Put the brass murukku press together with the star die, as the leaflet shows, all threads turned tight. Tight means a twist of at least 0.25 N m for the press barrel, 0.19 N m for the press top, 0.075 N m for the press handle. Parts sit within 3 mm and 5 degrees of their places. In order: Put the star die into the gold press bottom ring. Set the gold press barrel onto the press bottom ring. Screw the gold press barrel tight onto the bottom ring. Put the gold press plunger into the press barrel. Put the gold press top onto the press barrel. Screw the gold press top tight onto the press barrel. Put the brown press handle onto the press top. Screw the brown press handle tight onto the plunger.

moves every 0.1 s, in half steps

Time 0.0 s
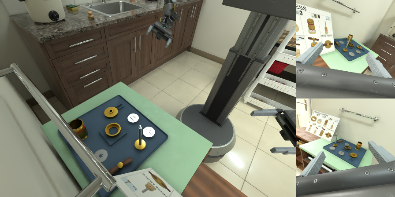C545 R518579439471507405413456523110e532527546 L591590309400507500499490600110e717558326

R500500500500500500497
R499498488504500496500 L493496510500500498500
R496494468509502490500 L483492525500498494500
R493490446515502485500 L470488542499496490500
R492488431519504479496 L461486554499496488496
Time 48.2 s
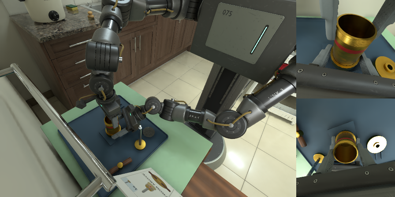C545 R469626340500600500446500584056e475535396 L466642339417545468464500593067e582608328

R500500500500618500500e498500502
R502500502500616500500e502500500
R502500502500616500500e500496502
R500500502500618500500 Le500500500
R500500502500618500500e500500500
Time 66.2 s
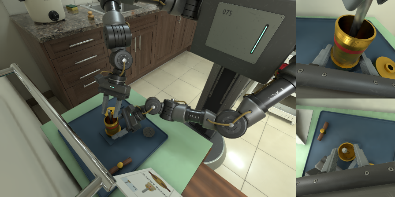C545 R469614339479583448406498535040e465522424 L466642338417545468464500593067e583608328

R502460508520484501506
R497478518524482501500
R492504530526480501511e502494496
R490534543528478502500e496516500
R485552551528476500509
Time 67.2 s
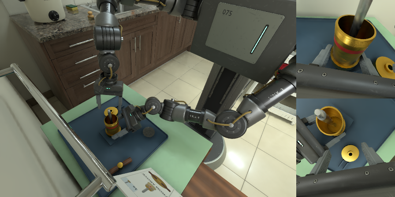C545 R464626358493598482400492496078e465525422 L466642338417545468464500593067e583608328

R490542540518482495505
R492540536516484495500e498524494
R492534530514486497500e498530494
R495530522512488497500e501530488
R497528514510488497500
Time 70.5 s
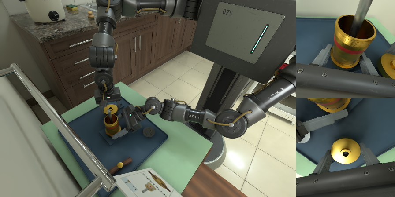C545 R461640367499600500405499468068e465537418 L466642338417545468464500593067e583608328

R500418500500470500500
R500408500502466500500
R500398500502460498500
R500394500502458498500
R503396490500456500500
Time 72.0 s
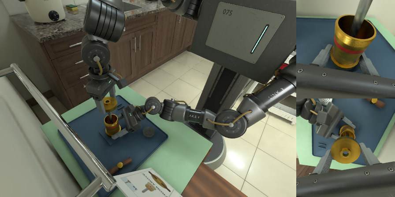C545 R469603340500600500469500405068e479510399 L466642338417545468464500593067e583608328

R505510484
R502512496
R500508500498500500500
hold
hold
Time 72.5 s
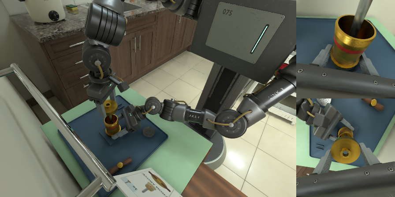C545 R469605339500600500470500404068e480512397 L466642338417545468464500593067e583608328

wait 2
R500500498
R500502498
R500506500
R500510500
R500510500
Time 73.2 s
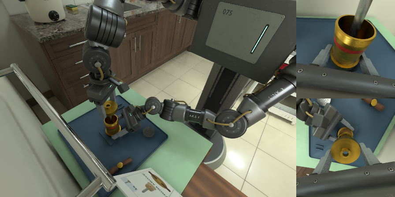C545 R469606339500600500470500404068e479513397 L466642338417545468464500593067e583608328

R500510500
R500508500
R500510500
R500510500
R502510500
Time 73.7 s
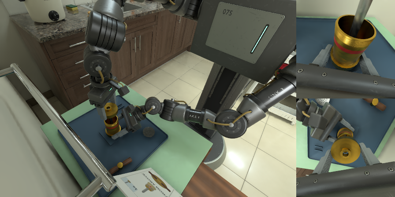C545 R469609339500600500470500404068e479515396 L466642338417545468464500593067e583608328

R502510500
R500508500
hold
R500498500
hold
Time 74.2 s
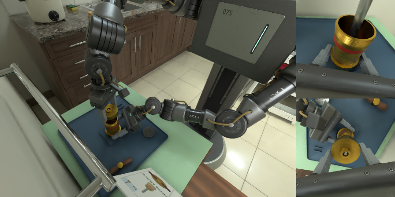C545 R469611339500600500470500404068e479516396 L466642338417545468464500593067e583608328

hold
hold
R498500500
R498500502
R498504502
R500506500
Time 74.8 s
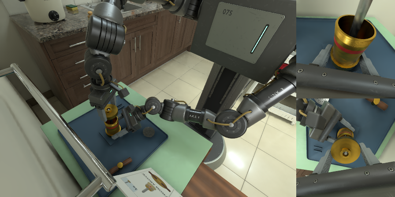C545 R469612339500600500470500404068e479516396 L466642338417545468464500593067e583608328

R500510500
R500510500
R502510500
R502508500
R502508500
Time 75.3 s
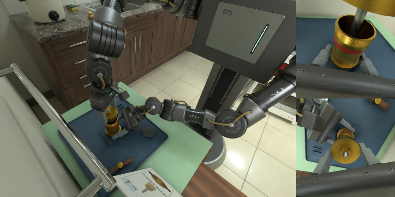C545 R469614339500600500470500404068e479518396 L466642338417545468464500593067e583608328

R500510502
R500510502
R500510502
R502508500
R500508500
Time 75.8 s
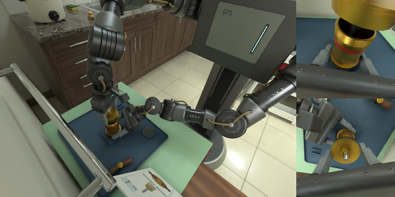C545 R469617339500600500470500404068e478520395 L466642338417545468464500593067e583608328

R500508500
R500510500
R502510500
R502510500
R500510500
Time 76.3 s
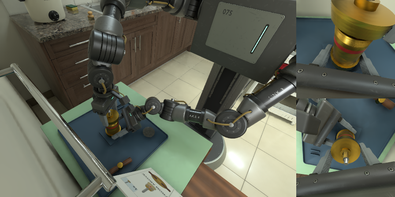C545 R469619339500600500470500404068e478522395 L466642338417545468464500593067e583608328

R500510500
R500510500
R500508500
R500508500
R500508500
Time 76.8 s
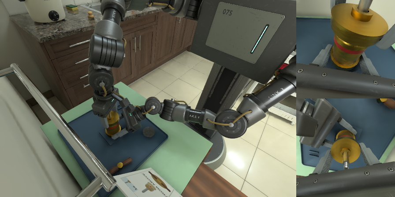C545 R469622339500600500470500404068e478524394 L466642338417545468464500593067e583608328

R500506500
R500498500
hold
hold
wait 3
R500498500502542500500
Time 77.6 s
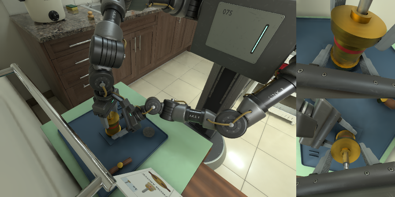C545 R469623339500600499470500404068e478524394 L466642338417545468464500593067e583608328

R500498500502586500500
R500498500500612500500
R500498500500612500500
R500498500500612500500
R500498500500612500500
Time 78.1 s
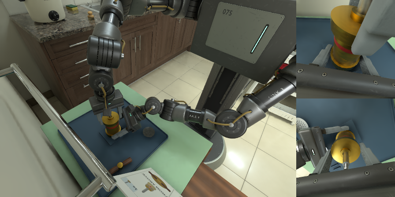C545 R469623339500600500408500461068e476530396 L466642338417545468464500593067e583608328

R500498500500610500500
R500498500500612500500e498508502
R500498500500612500500e500500500
R500498500500612500500e500498500
R500498500500612500500e500498500
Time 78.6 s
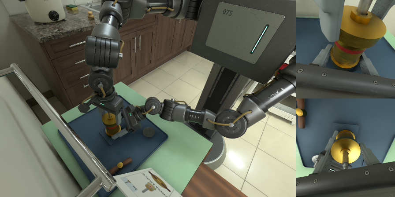C545 R469623339500600500416500554068e475533396 L466642338417545468464500593067e583608328

R500498500500612500500e500498500
R500498500500612500500e500498500
R500498500500612500500e500502500
R500498500500612500500e500500500
R500498500500612500500e498496504
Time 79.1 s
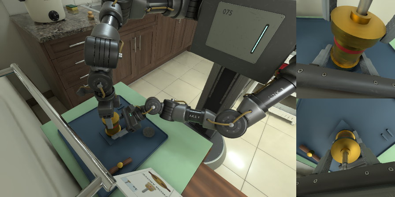C545 R469623339500600501488500599068e475533396 L466642338417545468464500593067e583608328

R500498500500614500500e498496504
R500498500500614502500e498496504
R500498500500612502500e500500500
R500498500500612500500e500500500
R500498500500610500500e500502500
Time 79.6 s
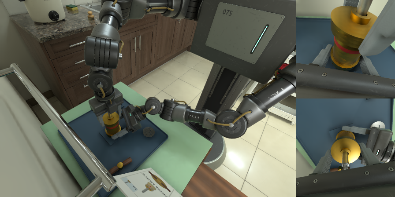C545 R469623339500600500582499557068e476533396 L466642338417545468464500593067e583608328

R500498500500612500500e500498500
R500498500500612500500e500500500
R500498500500612502500e500498500
R500498500500612502500e498500504
R500498500500614502500e502498498
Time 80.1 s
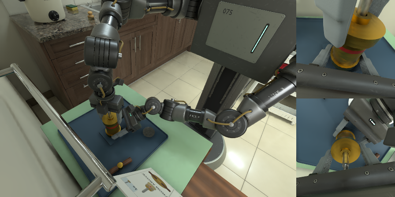C545 R469623339500600500593500464068e475533396 L466642338417545468464500593067e583608328

R500498500500612500500
R500498500500604502500
R500498500500568502500
hold
hold
